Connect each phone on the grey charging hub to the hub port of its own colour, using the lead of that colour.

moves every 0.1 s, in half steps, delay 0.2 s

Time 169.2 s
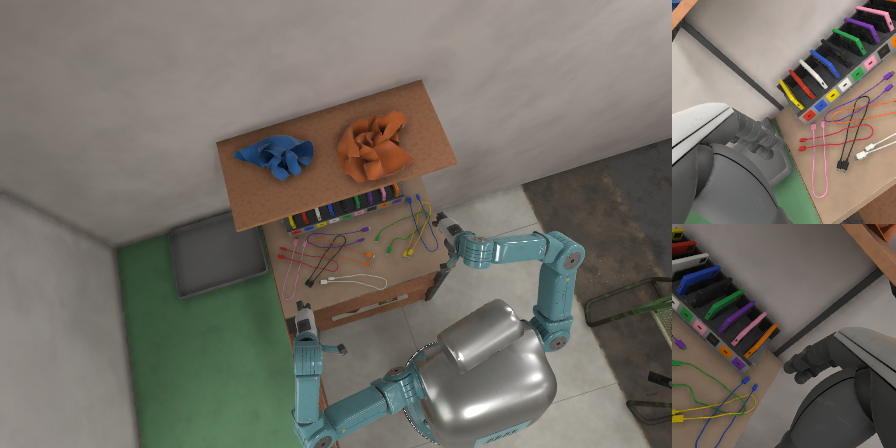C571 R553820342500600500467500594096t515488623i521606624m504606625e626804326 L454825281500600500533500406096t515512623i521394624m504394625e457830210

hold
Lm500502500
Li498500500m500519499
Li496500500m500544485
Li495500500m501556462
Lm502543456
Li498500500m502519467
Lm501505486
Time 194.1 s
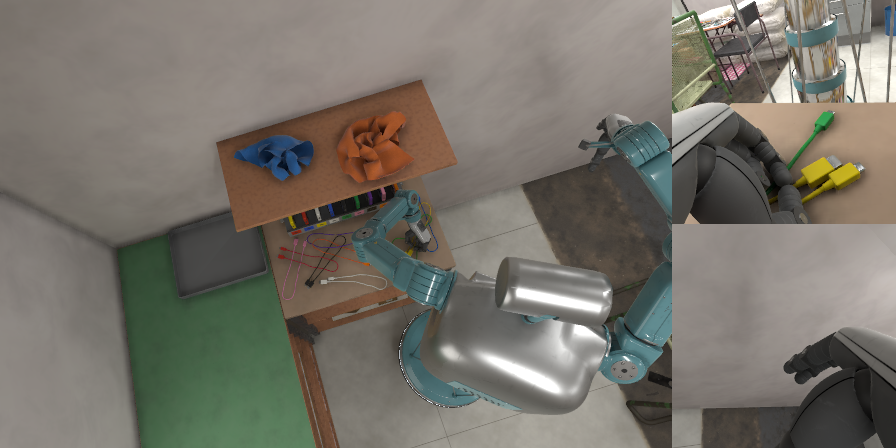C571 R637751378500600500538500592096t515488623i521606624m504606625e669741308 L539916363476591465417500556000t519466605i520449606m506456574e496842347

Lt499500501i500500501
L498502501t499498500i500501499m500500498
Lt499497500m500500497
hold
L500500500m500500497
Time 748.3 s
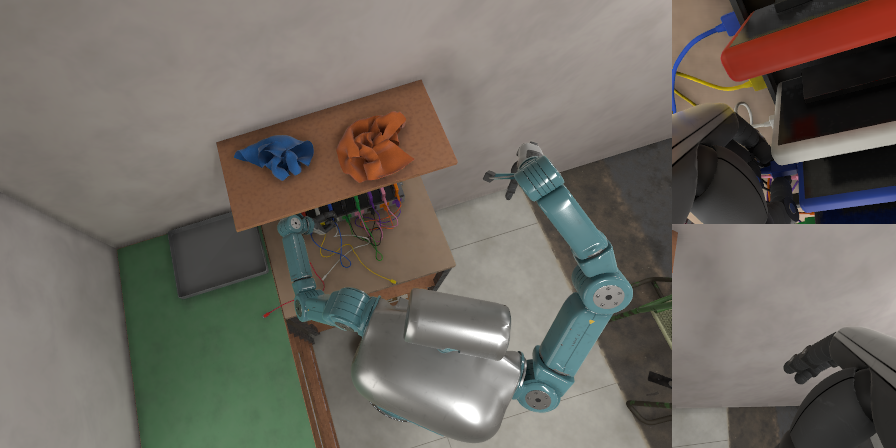C571 R587751362500600500538500592096t515488623i521606624m504606625e618741292 L467889390579517559493407535000t515455605i519446608m507455563e448858301

L505510482524502503500
L504514481527500504500i503512493
L502516482527500504500
L500516486526500502500
L498512494521500503500t504491494i502509493m500500501
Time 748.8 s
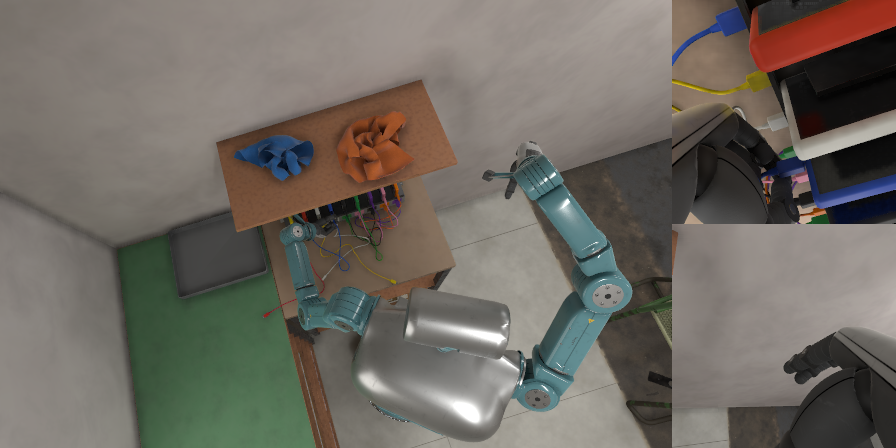C571 R587751362500600500538500592096t515488623i521606624m504606625e618741292 L468890387579509561496402520000t515455605i519447608m507455562e451861293

L498508497514500503500t503500498i501502497m500500502
L498504497510500501500t502509501i499493499m500501506
L499500498507500500500t502513503i499490500m500503509
L497498499t501514503i498492500m500502508
Lt500508501m499500506
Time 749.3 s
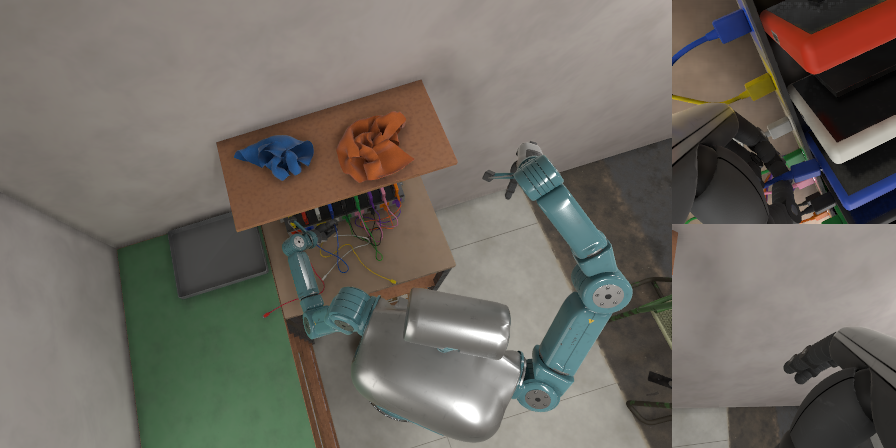C571 R587751362500600500538500592096t515488623i521606624m504606625e618741292 L468892385579500561498400503000t517460606i519444607m507456566e455863287

Lt500502499m499498504
hold
Lm500499503
Lm500499502
hold
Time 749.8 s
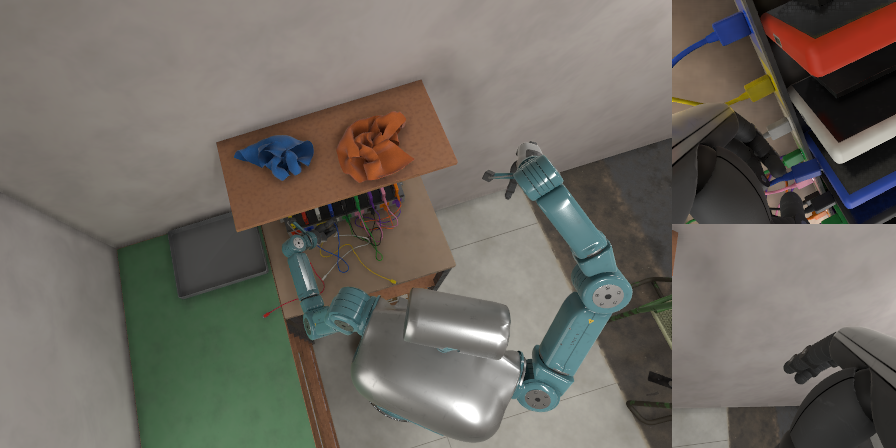C571 R587751362500600500538500592096t515488623i521606624m504606625e618741292 L468892385579500561498400502007t518469607i518437607m506457574e455863287

L494502499
L492504498497500499500t500497500i500503501m500500499
L493502500494500499500t500495500i500504501
L497500502i501505500
L499500503497500499500i501506500
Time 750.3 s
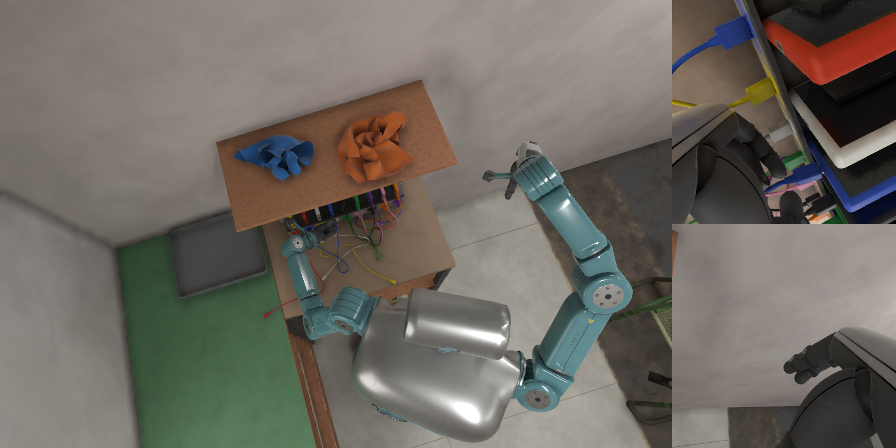C571 R587751362500600500538500592096t515488623i521606624m504606625e618741292 L467892385579500561498400503006t518468607i518438608m506456575e455863287

Lt500500499i501506500
L499500503497500499500t500504500i500505500
L499500503496500501500t500502500i500501499
L501498504496500501500t501497498i501504497m500500499
L502496506496500501500t501492497i502506496m500500497
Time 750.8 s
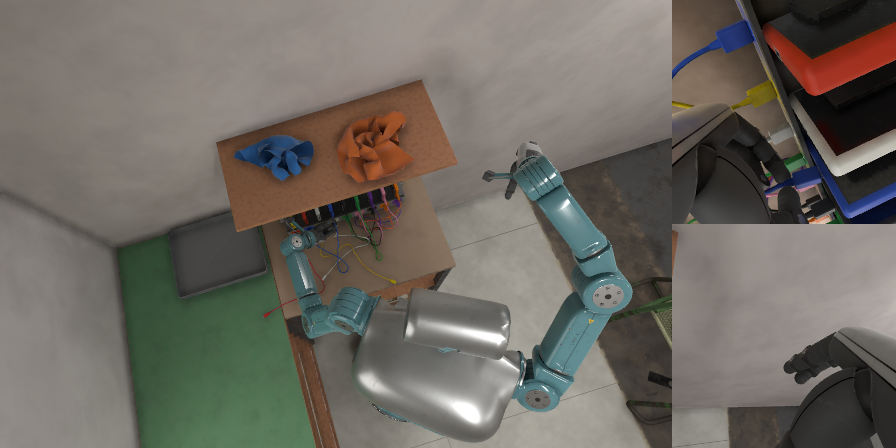C571 R587751362500600500538500592096t515488623i521606624m504606625e618741292 L466892385579502561498400506000t517465606i519445609m506456574e454862289

L501496509494500499500t501491496i502508496
L501496512t501494497i501506497m500500497
L497496514497500499500t501493497i500507497m500500497
L497494517497498499500m500500497
Lm500500497
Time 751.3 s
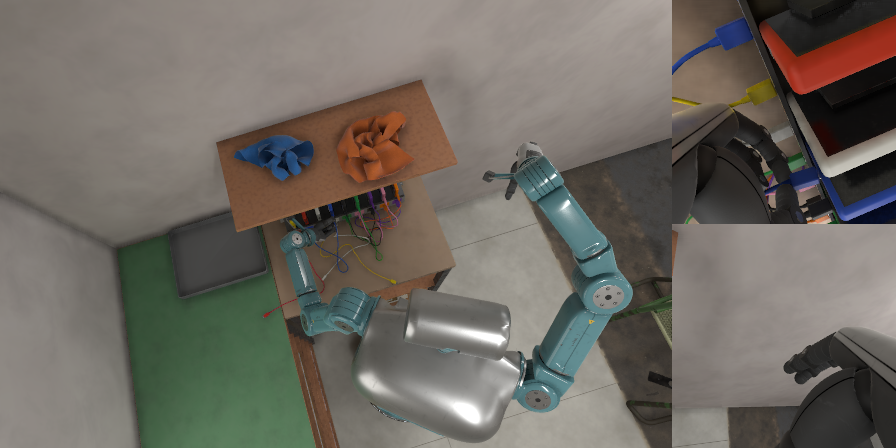C571 R587751362500600500538500592096t515488623i521606624m504606625e618741292 L467892386579504561497401510000t517463605i521447607m506456571e453862290

L497496514500500500500i501508496m500500497
hold
Lt503493497m500500497
hold
L497498509506500501500t502495498i501506497m500500499
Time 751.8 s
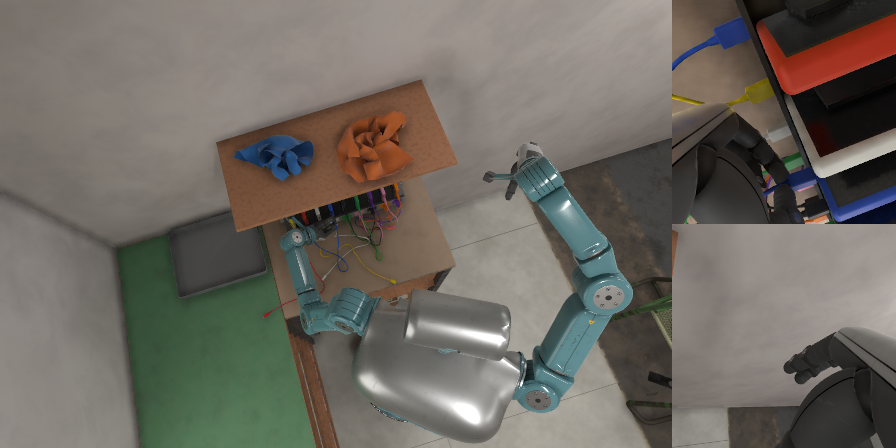C571 R587751361500600500538500592096t515488623i521606624m504606625e618741292 L467892387579505561497401513000t516462605i519447607m506456566e453862292

L499500506514500503500t502500500i500499499m500501503
L499500503516500502500t502505503i499492501m500500508
L500500500t502506502i499491501m500501507
L497502495t502507501i499491501m500500505
L491502487t501505500m500500502
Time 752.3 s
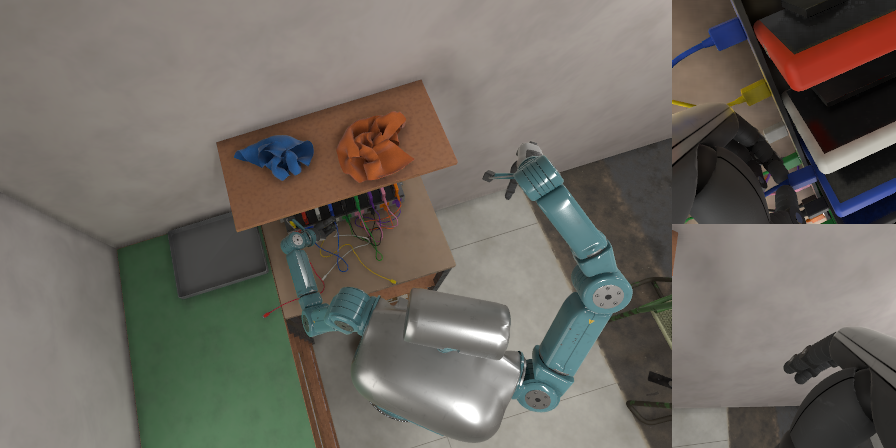C571 R587751362500600500538500592096t515488623i521606624m504606625e618741292 L467892387578502562498400505000t517464606i519443607m506457570e454862290

L482498476499504503500t500502500i500499500m500499502
L472494468500508507500
L460488459501520516500t500499500
L455478451503536527500t500497499i500503499m500500499
L453470445506548534500t500497500i500503500m500500501
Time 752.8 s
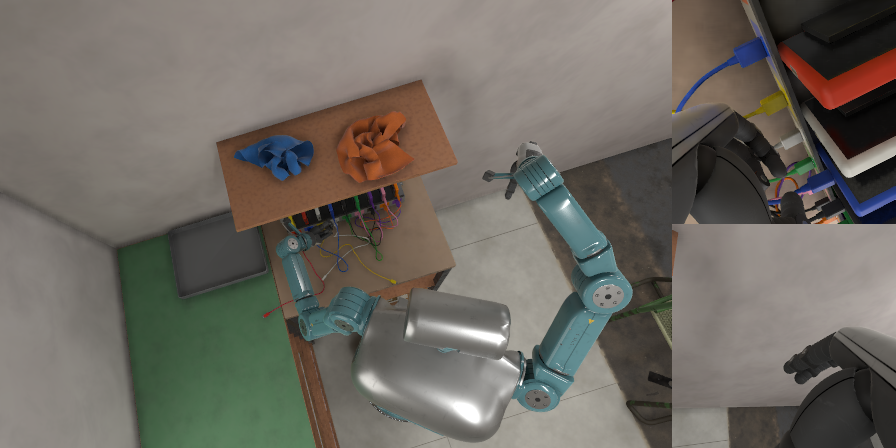C571 R587751362500600500538500592096t515488623i521606624m504606625e618741292 L462891381581504559502400505008t518470607i518437608m506456574e452861287

L455468444510554537500t500498499i500502499m499500500
L461472449514554539500t500495498i501504498m500500498
L469480458517554539500t499500500i500501500m500500501
L478488467517554537500t500499499i500503499m500500499
L485492474519554535500t500501501i500499501m500500502
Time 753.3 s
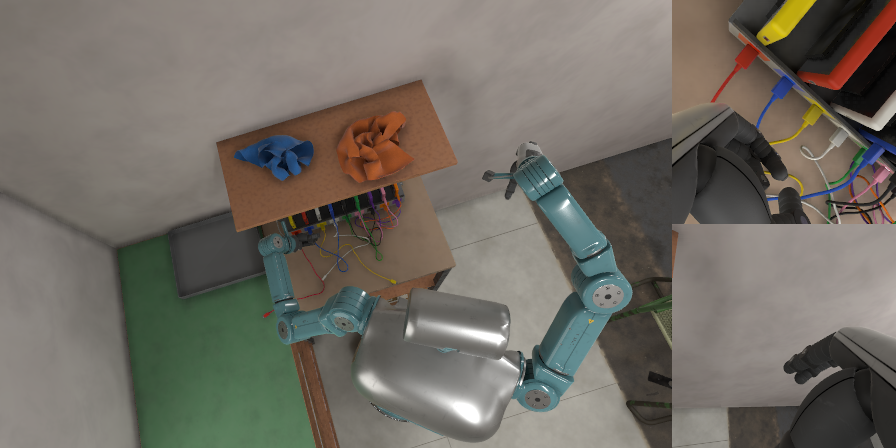C571 R587751362500600500538500592096t515488623i521606624m504606625e618741292 L451885366593530521533406489001t518465605i519441606m506456573e437852283

L489496476523554535500t500499500i500502500m500499500
L490496478527554533500t500496499i500504499m500500497
L490496478531554528500t500500501i500499501m500500501
L490494478533554524500m500500501
L490494478534554523500
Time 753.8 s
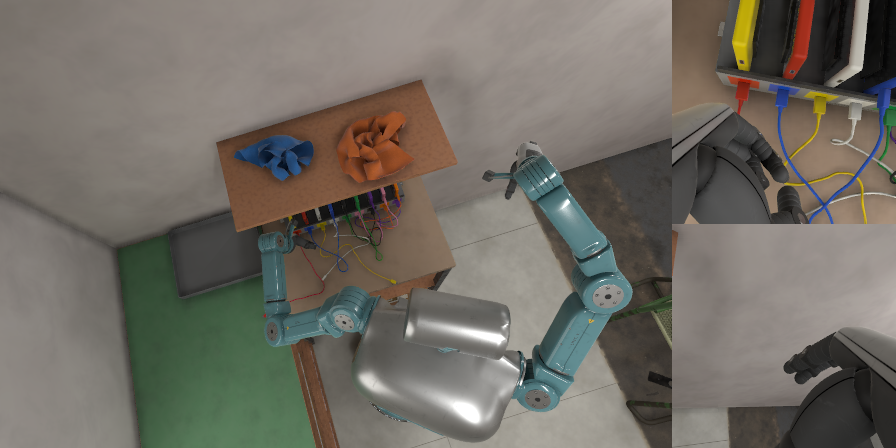C571 R587751362500600500538500592096t515488623i521606624m504606625e618741292 L447884358581558487545426451000t518464605i519443607m506456572e429844280

L490496478537554519500
L492496477539554515500
L493496478538554510500
L497500481533558507500
L503504483527562501500
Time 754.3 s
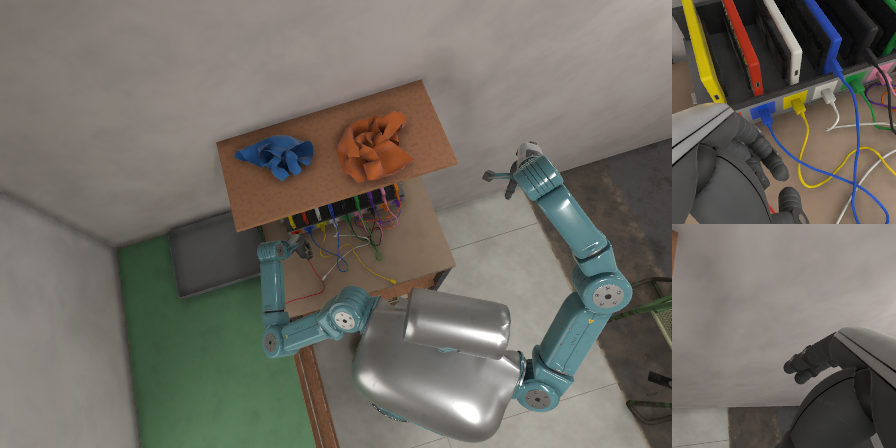C571 R587751362500600500538500592096t515488623i521606624m504606625e618741292 L444884351559577475522455413002t518465607i519440608m506456574e429842271

L508506487521564498500
L511508488518564498500
L512508489517566496500
L514508488516566494500
L514508488513566491500
